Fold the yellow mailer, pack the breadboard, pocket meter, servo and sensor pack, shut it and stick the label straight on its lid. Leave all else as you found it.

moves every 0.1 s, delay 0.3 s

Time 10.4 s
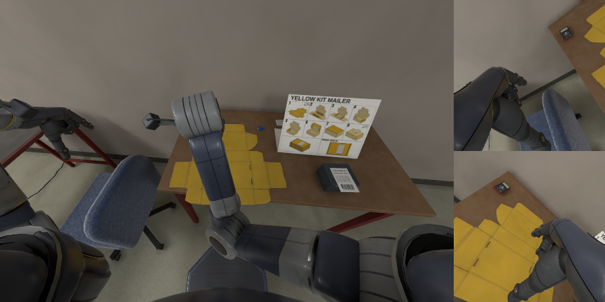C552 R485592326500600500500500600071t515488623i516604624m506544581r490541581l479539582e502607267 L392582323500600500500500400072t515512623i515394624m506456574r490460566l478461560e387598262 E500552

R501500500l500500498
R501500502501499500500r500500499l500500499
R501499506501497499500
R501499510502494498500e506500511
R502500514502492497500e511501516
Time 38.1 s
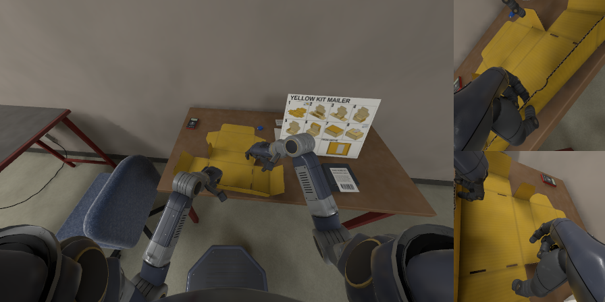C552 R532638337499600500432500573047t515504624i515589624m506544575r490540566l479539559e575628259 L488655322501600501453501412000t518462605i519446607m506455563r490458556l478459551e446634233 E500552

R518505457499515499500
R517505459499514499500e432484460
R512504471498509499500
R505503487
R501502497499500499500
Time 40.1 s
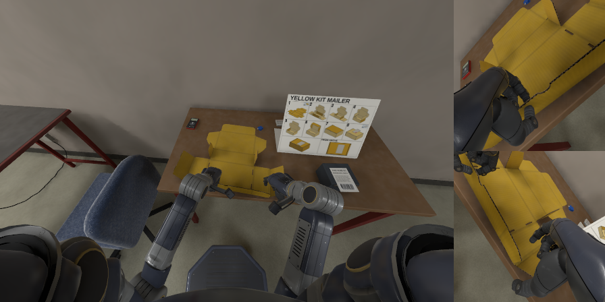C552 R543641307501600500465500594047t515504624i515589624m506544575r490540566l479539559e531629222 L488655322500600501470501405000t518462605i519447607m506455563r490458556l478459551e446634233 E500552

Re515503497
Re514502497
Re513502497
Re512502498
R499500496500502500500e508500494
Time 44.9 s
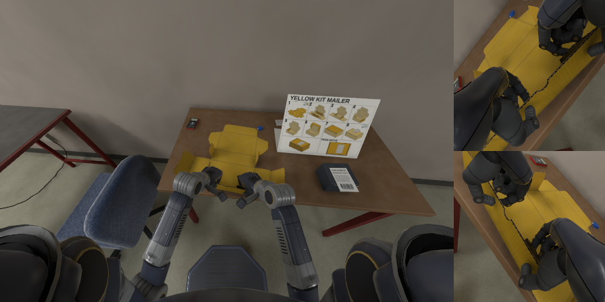C552 R517655316488599502462493592008t516530610i518563609m506544569r491540562l479540556e548631220 L488655322501600501453501412000t519463605i519447606m506455563r490457556l478458551e447634234 E500552

Rt499513492m500500497l500500498
Rt501519489i503486494m500501498r499501498l500501498
Rt500515493i502489496
R499497499t500505498i501496499m500500501r500500501l500500501
R498497498t500500499i500500499
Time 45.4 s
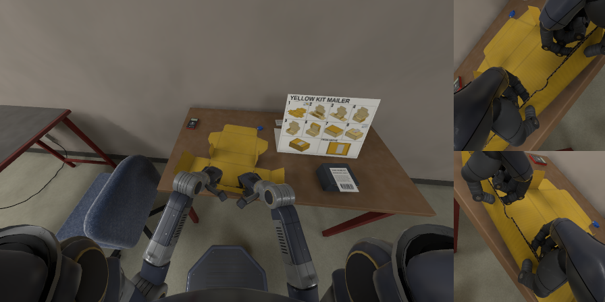C552 R517656317488599503463493593004t519533606i519560605m506544564r491540558l479540553e548631220 L488655322501600501453501412000t519463605i519447606m506455563r490457556l478458551e446634234 E500552

R498496497t500498499i500501499
R498496497t500501499i501499499
R499497498t500500499i500500499
R500497499500499500500t500497500i500503499
R500496500t498486500i498513500m500499504r500500502l500500502
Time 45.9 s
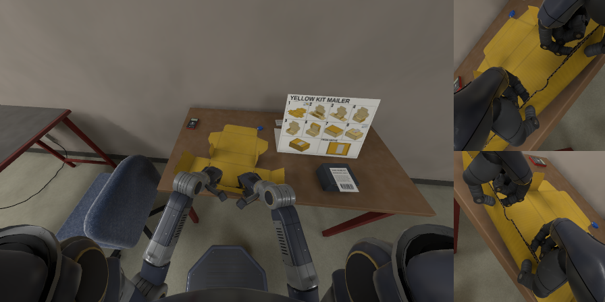C552 R517655316488599503463493592005t519532606i518561606m506544565r490540559l478541553e548631220 L488655322501600501453501412000t519463605i519447606m506455563r490457556l478458551e446634234 E500552

R502493500500499500500t496481506i496525509m500500506r500500504l500500503
R506478501500497499500t497483513i496536518m500500506r500500504
R513464504500495499500t499492512i498519513m500500505r500501503
R527472508500490499500t499498501i501499499r500500502l500500502
R540490511500486498500t499499496i501489495m500500502r500500503l501498503
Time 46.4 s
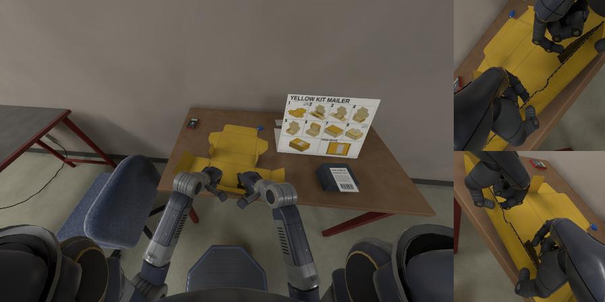C552 R517651316488599503461493592031t517516610i515582613m506543569r490540562l478541556e549631221 L488655322501600501453501412000t519463605i519447606m506455563r490457556l478458551e447634234 E500552

R547502513500484497500t499499497i501492496
R549505513501484497500t500505498i501491501r499500500l500499501
R549506513501484497500t500502496i500496496m500500501r499500500
R549507513500484496500t500503493i500496493
R547507512500485496500t500501494i500499493
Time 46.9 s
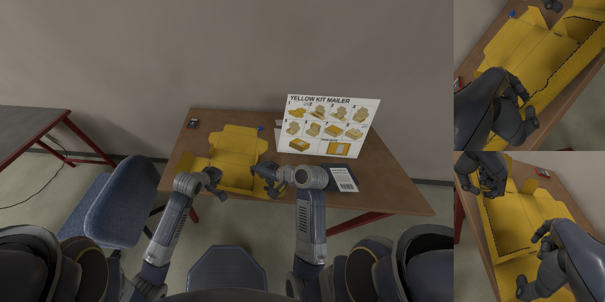C552 R536643321492600501441494580038t515511615i515585618m506543574r490540566l479539559e551634235 L488655322501600501453501412000t519463605i519447606m506455563r490457556l478458551e446634234 E500552

R541506511500487497500t501503496i501497494 Lt500483490i503516489
R525503506500492498500t500502499i500499500
Rt501508498i501493498m500500497r500501498l501500499
Rt500501499i500498498m500501500r501500500l501500500
Rt500504499i500497498m500500499
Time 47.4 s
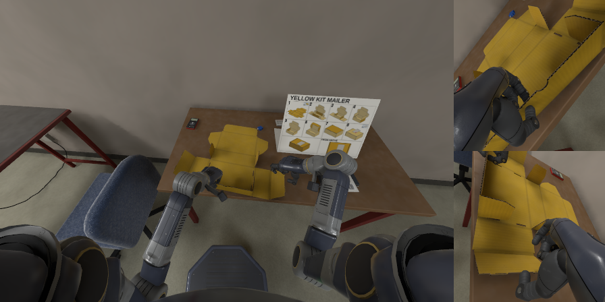C552 R560646327497600501421497562029t516516607i516578609m506543575r490540566l478539559e560633251 L488655322501600501453501412000t519463605i519447606m506455563r490457556l478458551e446634234 E500552

R499500500t500497500i500502499m500500501r500500501l500500501
hold
R500510500m500500501
R500528500500500501500
R492531500t500504500i500495500
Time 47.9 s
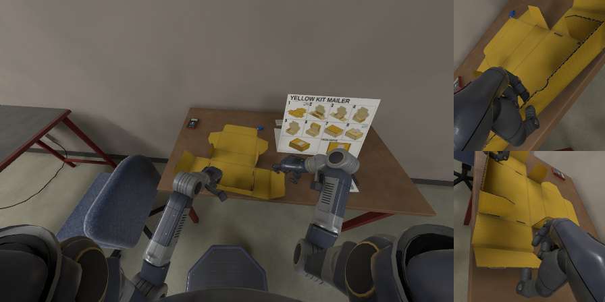C552 R561646327497600501421497561025t516519606i516575608m506544574r490540566l479539559e561633253 L488655322501600501453501412000t519463605i520447606m506455563r490457556l478458551e446634234 E500552

R479514501
R474499500t501511500i501488500
R479495495t500498500i501488500
R488496493t500495500i501488500
R494498496t501500499i500499498m500500499r500500499l500500499
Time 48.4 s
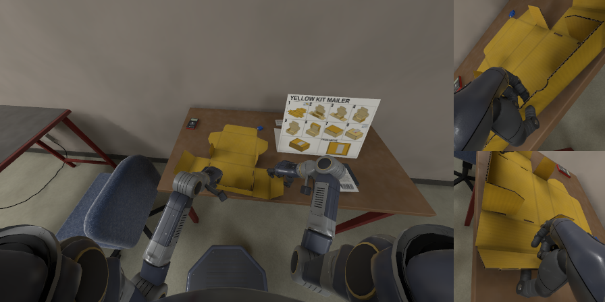C552 R555656328496600500421497561021t516521606i517572608m506544574r490540566l479539560e558633248 L488655322501600501453501412000t519463605i520447606m506455563r490457556l478458551e446634234 E500552

Rt501511497i501496495m500500497r500500497l500500498
Rt502519494i502491492m500500497l501500497
Rt501513496i501493496m500500497r500500497l501501497
Rt502513495i501494498m500500497r500500497
Rm500500497l501501498
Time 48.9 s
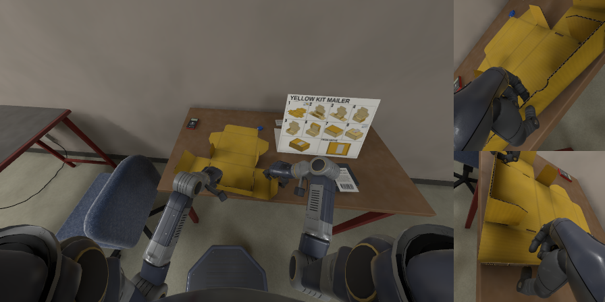C552 R551654326496600501421497561011t516525606i519559604m506544572r490540564l478539558e556634246 L488655322501600501453501412000t519463605i520447606m506455563r490457556l478458551e446634234 E500552

Rt503520491i501490498m500500497r500500497l500500498
Rt504520489i502489497m500500497l500500498
Rt504520489i501491498m500500497r500501497l500500498
Rt504520487m500500497l500501498
Ri501492495m500500497r500501498l500501498
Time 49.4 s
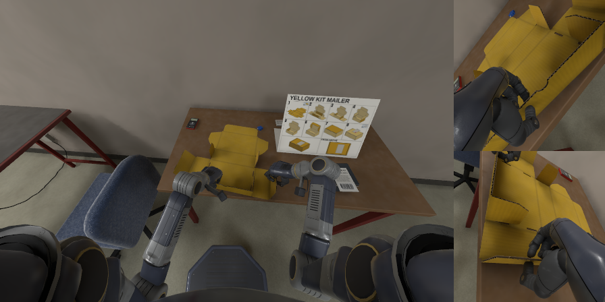C552 R551654326497600500421497561000t516532607i521548601m506547572r490541560l479540554e556634246 L488655322500600501453501412000t519463605i520447606m506455563r490457556l478458551e446634234 E500552

R499495500i502491494r500501498
R498486501m500500498l500501499
R494477502m500499498r499501499
R488469503
R480466505e511497515
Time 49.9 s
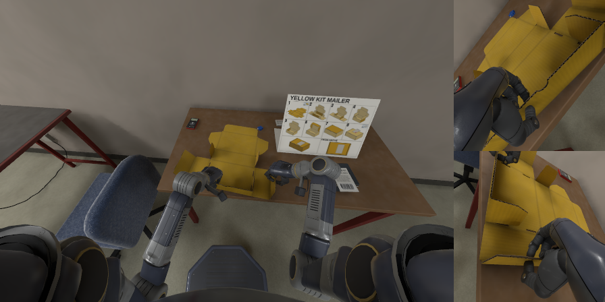C552 R551653326497600501421497561000t515534608i520549603m506547567r490542556l478541551e556634246 L488655322501600501453501412000t519463605i520447606m506455563r490457556l478458551e446634234 E500552

R472469506t505518486m500499498r500501500e510497517
R467475507
R462483508
R469490506
R484496503i503488491m500500499
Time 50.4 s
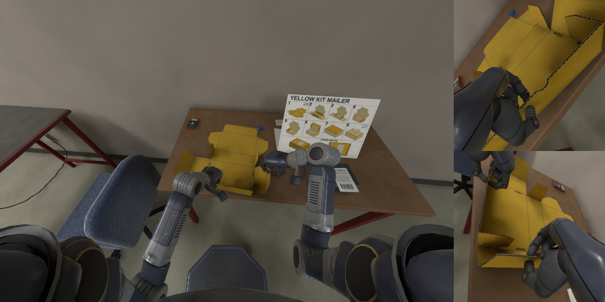C552 R541637328497600501421497561000t515534608i520550604m506546564r490543556l478542551e560632253 L488655322501600501453501412000t519463605i520447606m506455563r490457556l478458551e446634234 E500552

R502503499
R516512496
R523525495
R523537495
R517534497t507517488i504486489
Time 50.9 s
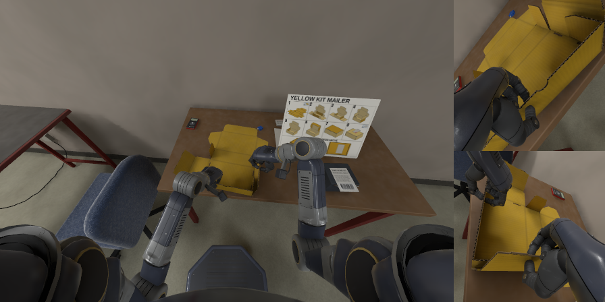C552 R533634330497600501421497561000t514534608i520550604m506546563r490543556l478542551e561632258 L488655322501600501453501412000t519463605i520447606m506455563r490457556l478458551e447634234 E500552

R507519499
Rt504509495i502491494
Rt500500501i500499500
Rt500498500i500501500
R499502501t501497500i500502500
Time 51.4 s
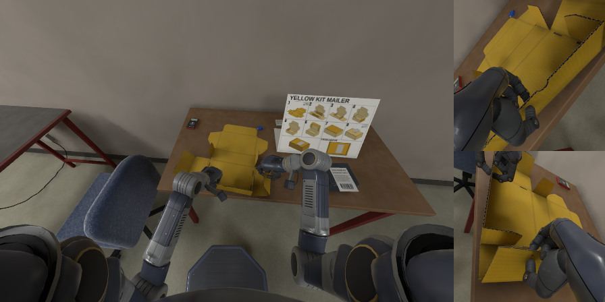C552 R541647328497600500421497561000t513535606i519553606m506546563r490543556l478542551e558633250 L488655322500600501453501412000t519463605i520447606m506455563r490457556l478458551e446634234 E500552

Rt501496500i500503499
Rt501493500i499509500m500499503r500499502l500499501
Rt502486500i498517501m500499506r500497504l500500503
Rt501487501i497519501m500499504r500499506l500499504
Rt501491500m500498506r500499505l501497504
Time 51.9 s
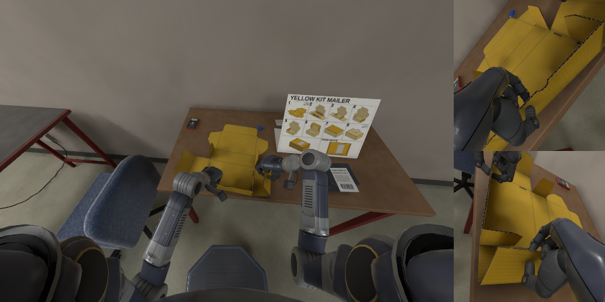C552 R541647328496600501421497561005t513530607i519556606m506545563r490543556l478542551e558633249 L488655322501600501453501412000t519463605i520447606m506455563r490457556l478458551e446634234 E500552

Rt501497500m500499507r500501507l501498505
Rm500499507r500500507
Rm500501506r500500503
R503497499m500502505r500499500l500500501
R510490497
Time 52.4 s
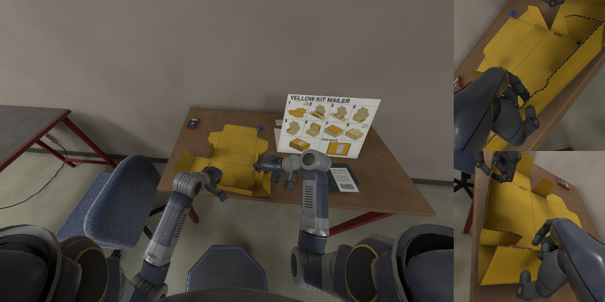C552 R541647328496600501421497561028t515516607i516577607m506543572r490541565l478539558e558633249 L488655322501600501453501412000t519463605i520447606m506455563r490457556l478458551e446634234 E500552

R513479497
R512467498
R507469498m500500499
R503484498m500499497
R500496499500500500500m500499497
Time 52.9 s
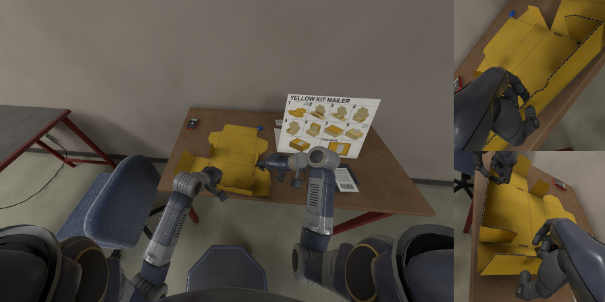C552 R545641327496600501421497561029t516516607i516577607m506545578r490540566l478539559e559633251 L488655322501600501453501412000t519463605i520447606m506455563r490457556l478458551e446634234 E500552

hold
Rm500500499
Lt499491495i501508495
Lt500499500i500501500
Lt499501500i498499500
Lt499503501i497498500
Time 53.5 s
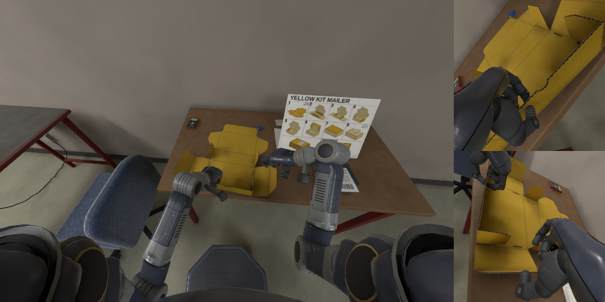C552 R546634327496600501421497561029t516516607i516577607m506544575r490540566l478539559e562632256 L488655322501600501453501412000t519463605i520447606m506455563r490457556l478458551e446634234 E500552

Lt500504500i499496500
Lt499508500i499490500m500500502r500501502l500501501
Lt498513501i498482501m500501507r500502506l501502505
Lt496514502i497482501m500502508r500501504l500501503
Lt497509501m500501507l501502503
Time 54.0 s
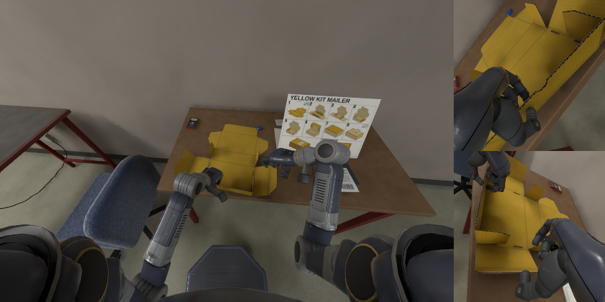C552 R546634327496600501421497561029t516516607i516577607m506544575r490540566l478539559e562632255 L488656321500600500453500412002t519467605i519445606m506455563r490457556l478458551e446634233 E500552

Lm500500504r500502503l501502503
Lt501501500m500499503r500502504
Lt501500500
L500498499m500500501r500500502l500500502
L500494499
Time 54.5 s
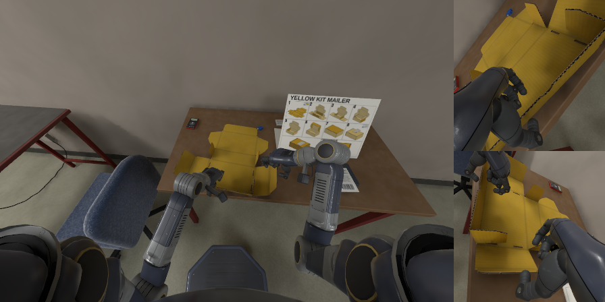C552 R546634327496600501421497561029t516516607i516577607m506544575r490540566l478539559e562632255 L488656321500600500453500412027t515483607i516424607m506457572r490459561l479461556e447634233 E500552

R496498491500504500500 L495482499500501500500t499505504i499495505r500499502
R489497477500511499500 L487466498500503500500l500499501
R480498472500515499500 L474465494500503500500t499505505i499493507
R473501476499517499500 L459479489500502500500t500504505i500496505
R468506484499518499500 L450491486500502500500t500505508i500495508
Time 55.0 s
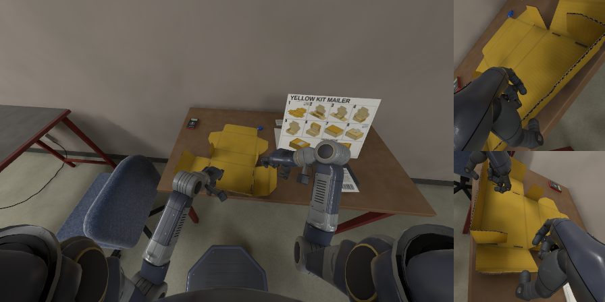C552 R546634325496600501423497563029t516516607i516577607m506544575r490540566l478539559e561632254 L487653321500600500452500412030t516484608i516422609m506456574r490460565l478462559e446634235 E500552

R465509491499517499500 L447495485499503500500t500505508
R463511495500517499500 L448496485499503500500t500504506i500496507
R461512496500517499500 L451496486500502500500t501503505
R461511495500517500500 L464497489500502501500t502501504
R463511495500517500500 L483498494t502501502
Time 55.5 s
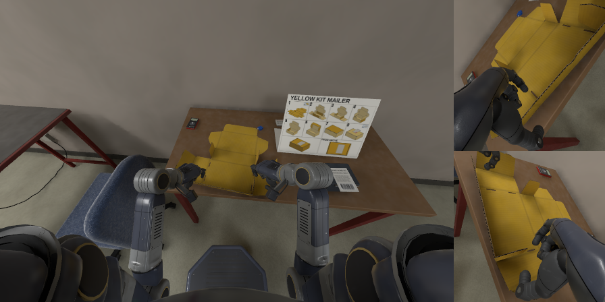C552 R531636316498600500446499584029t516516607i516577607m506544575r490540566l478539559e553634237 L466642317500600501448501415043t515493619i515412621m506456574r490460566l478461560e450633232 E500552

R472509496500513499500 Lt501502501
R487504498 L500500500t498501500
hold
R501499499500500501500
hold
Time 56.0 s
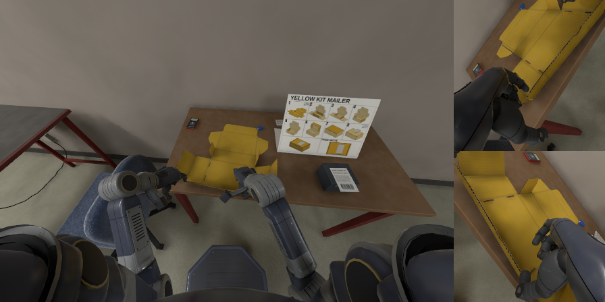C552 R512642314500600500473500596029t516516607i516577607m506544575r490540566l478539559e555634234 L451641312500600501445501416048t517496624i515410625m506456574r490460566l478461560e452633233 E500552

hold
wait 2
R501500499
L500499498
R501499498
hold
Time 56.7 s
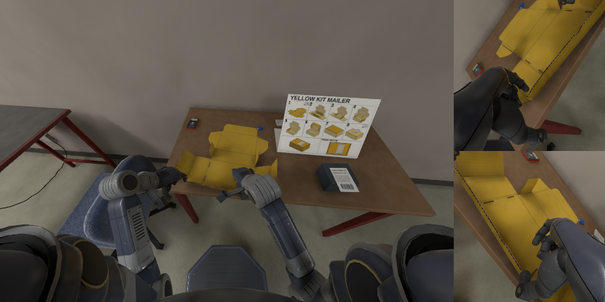C552 R511642313500600500474500596029t516516607i516577607m506544575r490540566l478539559e555634235 L451641312500600500445500416048t515496624i515410625m506456574r490460566l478461560e452633233 E500552

hold
R498512496t500502499i500498500
R497523492t500502500l501500500
R498526493501500499500t501509498i502490497m500500497r500500498l501500499
R500523497t500503500i500498500m500500499r500500499l501500500
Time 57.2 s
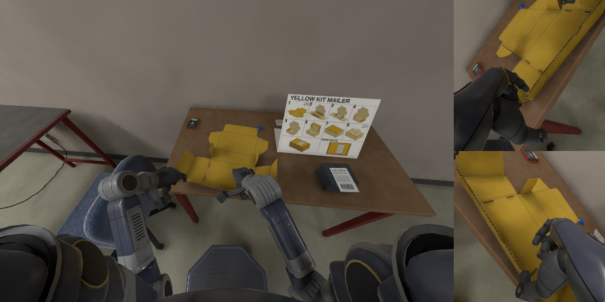C552 R512642313500600500474500596029t516516607i516577607m506544575r490540566l478539559e555634234 L451641312500600500445500416048t515496624i515410625m506456574r490460566l478461560e452633232 E500552

R500515500t501510498i501492498m500500498r500500498l500500499
Rt500499501i499502502m500500502r500500501l500500501
Rt500501500i500497500m500500501r500501500l500501500
Rt501499501i500498502r500500501l500500501
Rt501503500i500496501
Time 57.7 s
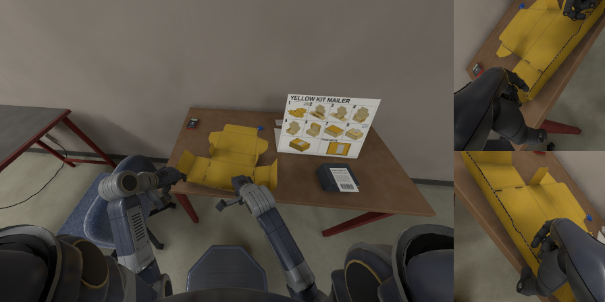C552 R511653312501600500473500596018t516523606i517570606m506544573r490540565l479539559e554632224 L451641312500600500445500416048t515496624i515410625m506456574r490460566l478461560e452633233 E500552

Rt501504500i500496501
Rt501504500i501495500
Ri501495500
Rt500503500i501495500
Rt500503500i501495500
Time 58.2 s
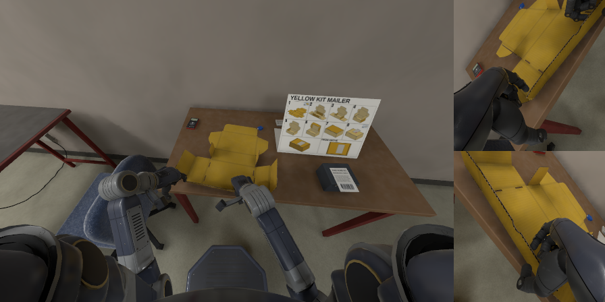C552 R511654312501600501474500596013t517526606i517566608m506544574r490540566l478539559e554632224 L451641312500600500445500416048t515496624i515410625m506456574r490460566l478461560e452633233 E500552

Rt500503500i501494500
Rt500503500i500494500
Rt500503500i500494500
Rt500503498i500496497
Rt501511493i502490492m500500498r500501498l501500498
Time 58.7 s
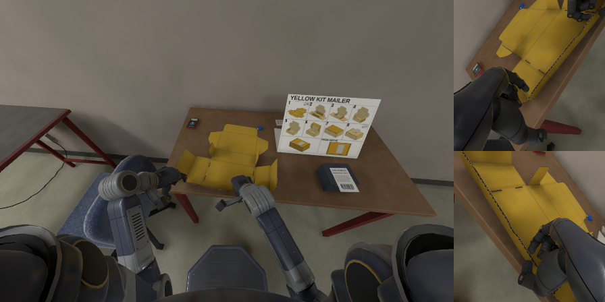C552 R511654312501600501474500596004t518532607i519558608m506544574r490540566l478539559e554632224 L451641312500600500445500416048t515496624i515410625m506456574r490460566l478461560e452633232 E500552

Rt502518489i504484487m500500497r500500497
Rt502519489i504483488m500500497r500500497l501500497
Rt501519489i504482489m500500497r500500497
R500504498499500500500t500518490m500500497r500500497l501500498
R500507500m500500497r500500497l500500498
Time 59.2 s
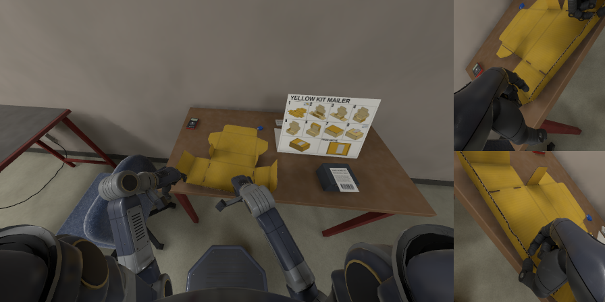C552 R511653312500600501474499597000t519535605i519554606m506544572r490540564l479539558e554632224 L451641312500600500445500416048t515496624i515410625m506456574r490460566l478461560e452633232 E500552

R502507507t500518489i503484490m500500497r500500497l500500498
R504506514i503485492m500500497l500500498
R504506511t499519488m500500497r500501497l500501498
hold
Ri503486492m500501498l500501499
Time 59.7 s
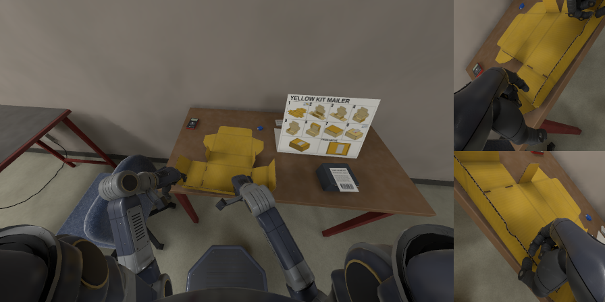C552 R511653314500600501474499597000t520535606i520551604m507544567r490540560l479539554e554632225 L451641312500600500445500416048t515496624i515410625m506456574r490460566l478461560e452633233 E500552

Rm500501498r499501499l500501499 L501500500
L501501498500499499500
R501508498 L501506490500497499500
R501508497r500501499l500501499 L499513483499496499500e528493478
R501508495 L498524487499501498500e525493483
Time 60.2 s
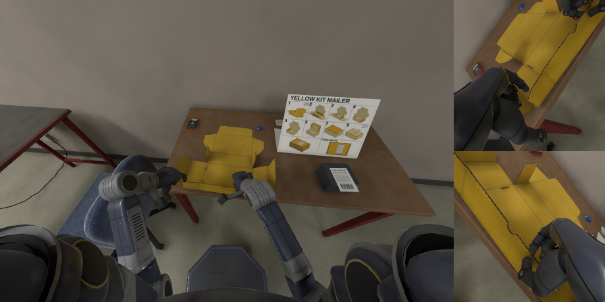C552 R511653316500600501474499597000t521536606i519552605m507545563r490541557l478541552e554633229 L451641312500600500445500416048t515496624i515410625m506456574r490460566l478461560e452633233 E500552

R501508495 L498531499500508496500
L497522517500511496500
R501507499 L498508531500510496500
L507501534500506498500
L516499530i500499500
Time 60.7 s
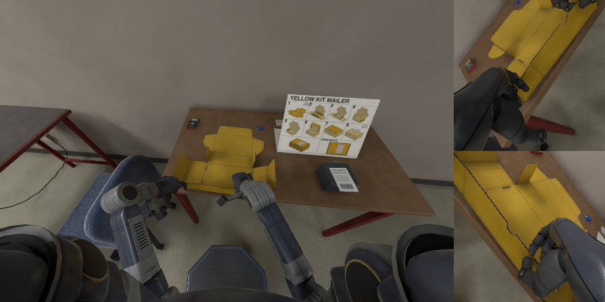C552 R511653315499600501474499597000t521536606i519552605m507545563r490542556l478542551e554633228 L450651308504600499444502417048t515496624i515410625m506456574r490460566l478461560e461631226 E500552

L525499523
Rt498519487i503486492r500501500 L529499516i500498500
L532499506i500498500
L533499497i500498500
L530499487
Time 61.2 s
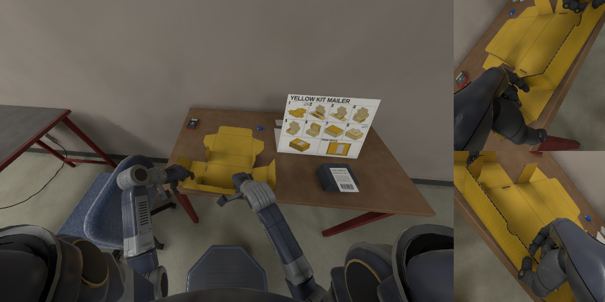C552 R511653315500600501475499597000t521536606i519552605m507545563r490542556l478542551e554633227 L456653323507600498436503423048t515496624i515411625m506456574r490460566l478461560e447634238 E500552

L526499482t500499499i500502496
L520500486t500495493i500504494
L515500493t500493489i500508487
L512500496t501490484i502511486
L511500497t501492493i501501502
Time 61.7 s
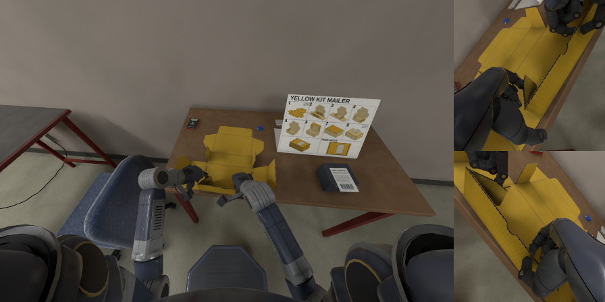C552 R511653315500600501475499597000t521536606i519552605m507545563r490543556l478542551e554633227 L472653320507600499437504423048t515496624i515411625m506456574r490460566l478461560e450634233 E500552

L509503502t500493505i501506507m500500498r500500498l501500498
L507505506t500491508i501511505m500500497r500500497l501500497
L504505505t501484503i502522496m500500497r500500497
Rt497519486i502486493 L501504501t502480497i503522494m500500497r500500497l501500497
Lt501484494i502515492m500500497r500500497
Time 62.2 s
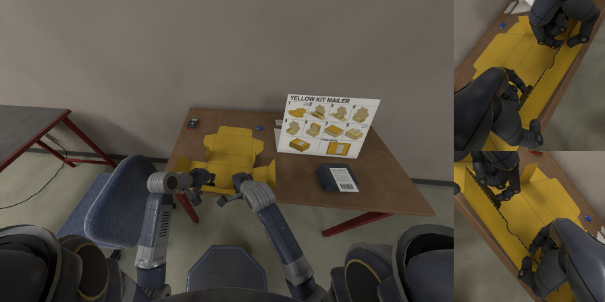C552 R511653315500600501474499597000t521536606i519552605m507545563r490543556l478542551e554633227 L478653318507600499437504423030t516483613i515419618m506456574r490460566l479461559e450633231 E500552

L500501500t502484480i504515480m500500497r500500497l501499498
Lt504473474i507528475m500500497r500500497l500500498
Lt503469476i506529480m500500497l500500498
Rt500518489i503484490 Lt501469480i505527484m500500497r500499497l500500498
Ll500499498
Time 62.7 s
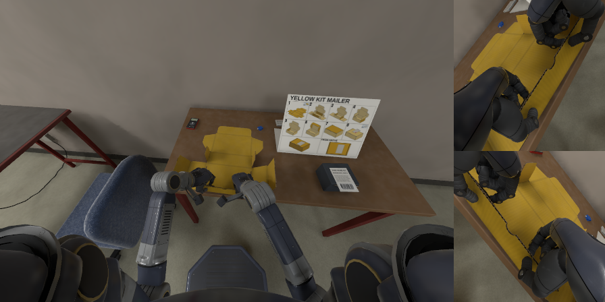C552 R511653315500600501475499597000t521536606i520552606m507545563r490543556l478542551e554633227 L479655319507600499437503423001t519465613i518441611m506456568r490460561l479461555e450633231 E500552

Lt500469477i506526481m500499498
hold
Li506526480m500499499r499499499l500499499
hold
R501505497
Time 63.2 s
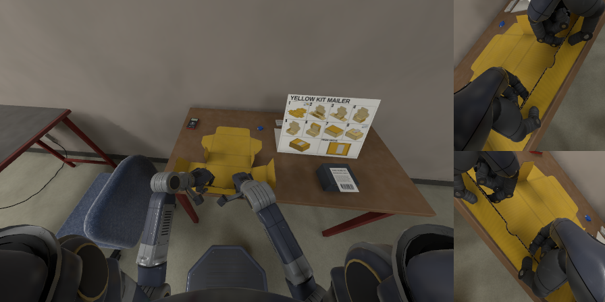C552 R511653315500600501475499597000t521536606i519552606m507545562r490543556l478542551e554633227 L479655319507600499437504422000t521464612i518443611m506456563r490459557l479460552e450633230 E500552

R501503498 Lr500498499l500499500
R501502502500497500500 L502499501500499500500
R502502506500495500500 L502499502500497500500
R503503508500494499500 L503499502499496500500
R503503510500494499500 L503499503499496500500
R503503510500494500500 L503499503500496500500
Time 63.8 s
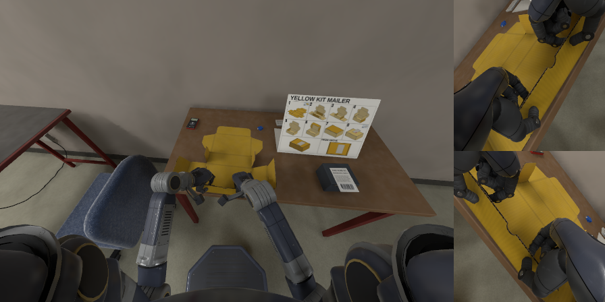C552 R512653316500600501472499596000t521535606i519551606m507545562r490543556l478542551e554633227 L479655320508600500439505421000t521464612i518443611m506455563r490457556l478458551e450633230 E500552

R503503509500495500500 L503499503500496501500t500470477i507527478
R502504505
R500506502 Lt500477485i505522485
L501498497t499491496i502508496
L501497495501502500500t500501500i500499500
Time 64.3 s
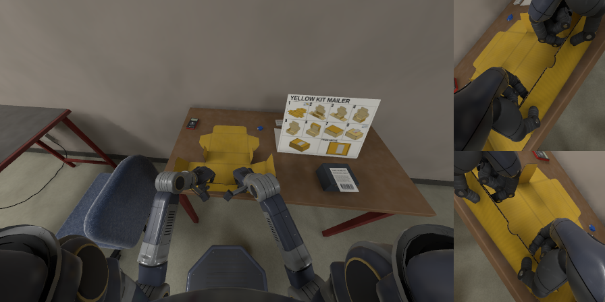C552 R513653320500600500464500593000t521535606i519551606m507545562r490543556l478542551e554634232 L480655322507600499446504416000t520463612i518442612m506455563r490457555l478458551e449633231 E500552

L501496494501503500500t500502500i500498500
Rt499514492i502489492 L501495495501503500500t500500499i500500499
Rt500505498i501496498 L500496496t500501499i500500499
R500504499500498499500t500499500i500501500 L499496498500501500500t500504499i500498499
R500500499500495500500t500498500i500502500 L499496499501501500500t499510496i500491496m500501505r500502504l501502503
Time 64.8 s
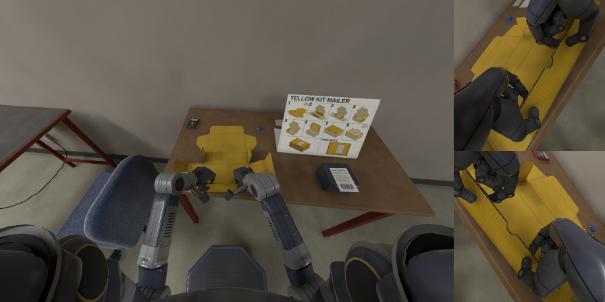C552 R513653321500600501464499593000t521535606i519551606m507545562r490543556l478542551e554634233 L480654321507600501444504417003t521465613i517440613m506455563r490457555l478458551e450633230 E500552

R500495500500493500500t500499500i500501500 L498493500501503501500t497515496i499483494m500501506l500501503
R501486500500488500500t500498500i500502500 L496479502503508502500t495519500i497474500m500500506r500502507l500501504
R502481499500484500500t500495500i499506500m500500501 L494464506506513502500t497504500i498486504m500500506r500500504
R502481500500483500500t497487501i497518501m500499505r500500503l500499501 L490465517507515503500t499503498i500498499m500500505r500500504l501502504
R501483501500482500500t497493501i498509501m500498507r500499504l501498505 L487474528507516503500t498506504i500499507
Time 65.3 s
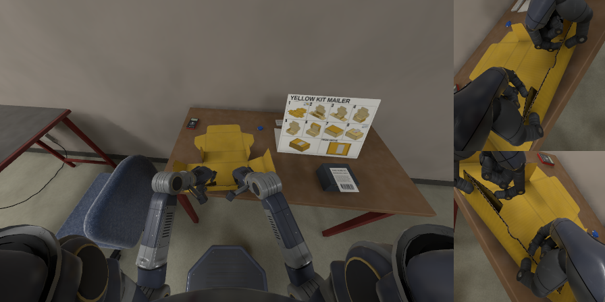C552 R513652321500600500456500590000t522533606i520552606m507545562r490543556l478542551e554634233 L480651320506600502440505420022t519478608i517425608m506456568r490459559l478459554e450633230 E500552

R499487504500482500500t496492500i498511501m500499507r500498507l500498504 L485482537507516502500t499510508i500499507m500500502r500500502l501501503e468493548
R496491507500482500500m500500506r500499504l501499506 L484487542507516502500t499504503i500502501r500500502
R493497510500483500500t497489506i498514503r500500503 L485490543508516503500
R490501512500483500500t498494506i499505501m500500503r500500502l501500504 L487492543508516503500t500495493i500504494r500501501l500500501
R489503512499482500500t499492507i499510506l500500502e509495530 L489497544508516502500t500497499i500502500
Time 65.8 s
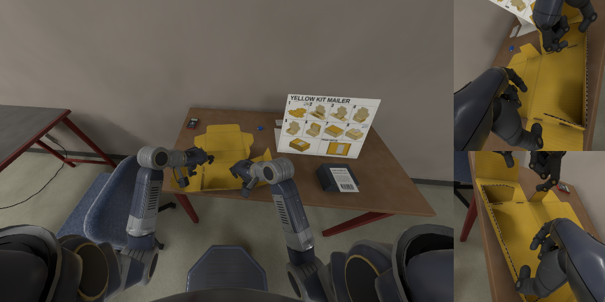C552 R513644322500600501429500570019t518521606i517568607m507543570r490541562l478540555e555634243 L473636334504599513420511442040t515490615i515414617m506456574r490459565l479461559e437633251 E500552

R489504513500482500500t499494507i499508507r500499501e509493530 L492502546508516502500t500491498i501509499m500500498r500500498l500499498
R490505514500483500500t500493509i500509510r500499501 L494506547507516503500t501496497i501504496m500501500r500500499l500499500
R489506512500483501500t499497503i500504505r500499501 L496508547507515503500t501499496m500500501r500500501l500500501
R491507510500483501500t500497504i500502506 L497510545508514502500t500501497i500499497m500500501r500500501
R493509509500484500500i500502505r500500501 L497509539507513502500t500497499i500503499
